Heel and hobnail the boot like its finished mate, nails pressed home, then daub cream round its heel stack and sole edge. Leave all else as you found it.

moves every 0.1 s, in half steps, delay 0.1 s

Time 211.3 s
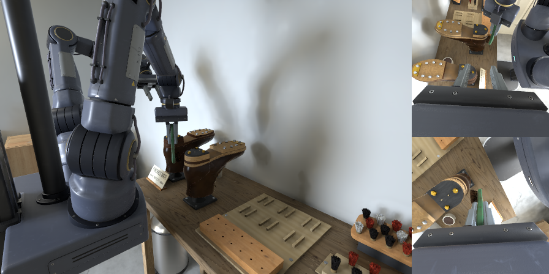C515 R467558444500600500402500479010e459455380 L443523498544570445422500438043e358465481

R515498483
R510500480
R508500479499498497500
R509498477499484497500
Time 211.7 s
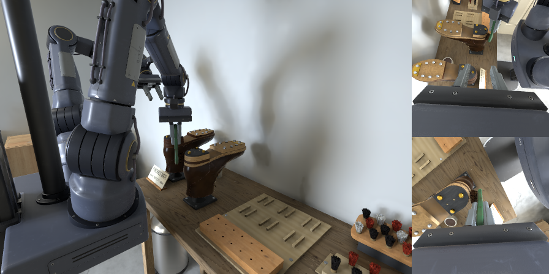C515 R470557441499600500402499480010e460455377 L443523498544570445422500438043e358465481

R510498480501472498500
R511498478500466496500
R511500478500464496500
R513500482499464497500
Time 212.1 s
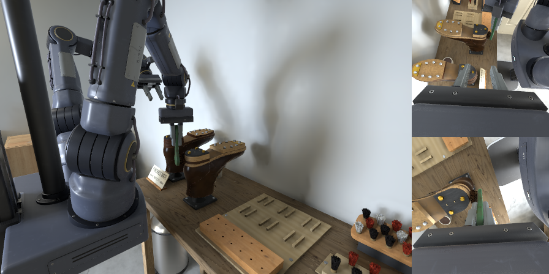C515 R471557437499600500407499462010e462455373 L443523498544570444422500438043e358466481

R514500480499464497500
R515498483500464496500
R514498485502464497500
R515498486502464497500
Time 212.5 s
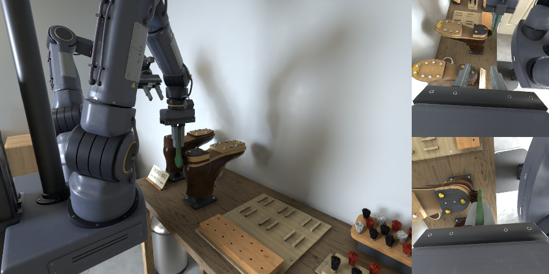C515 R474558433499600499423499436010e464455369 L443523498544570445422500438043e358466481

R517498487502464497500
R516498489502464497500
R518498490502466497500
R520498491502464497500
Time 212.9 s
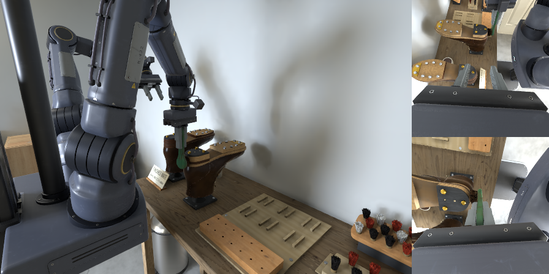C515 R476557431499600499440499420010e465455367 L443523498544570445422500438043e358466481

R521500492502464497500
R520498493504464498500
R519498495504464498500
R521498496502464497500
